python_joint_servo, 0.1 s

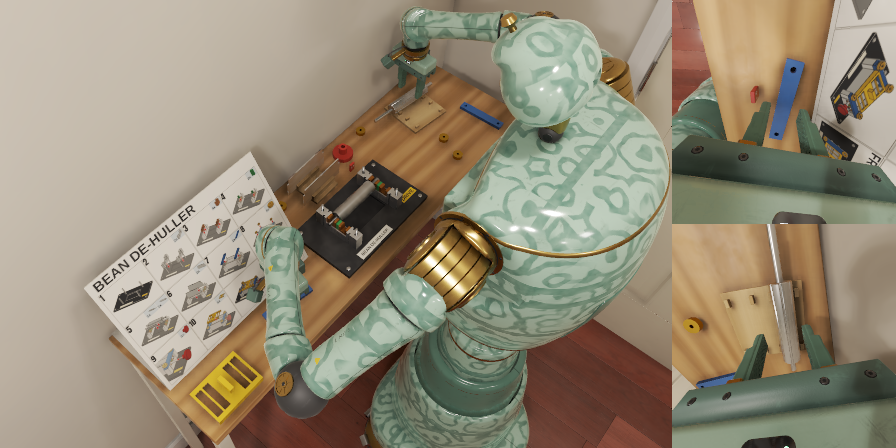R joints 62 46 -72 70 101 -95 -35, 515 -366 66, -1 0 -100, 100 -7 -1, 47. L joints 22 51 -41 113 86 -110 159, 355 290 38, 0 0 -100, 98 -18 0, 36. Torso joints 434. Base. Camera -138 708 1286, 36 -42 -83, -76 -65 0
right.servo_j([1.089, 0.805, -1.253, 1.226, 1.754, -1.654, -0.611])
right.gripper.move(0.047)
left.servo_j([0.391, 0.893, -0.724, 1.975, 1.500, -1.920, 2.767])
left.gripper.move(0.036)
torso.move(0.434)
base.move(0.000, 0.000, 0.000)

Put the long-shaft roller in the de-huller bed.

right.servo_j([1.093, 0.796, -1.255, 1.210, 1.746, -1.649, -0.549])
left.servo_j([0.391, 0.894, -0.724, 1.976, 1.500, -1.921, 2.767])
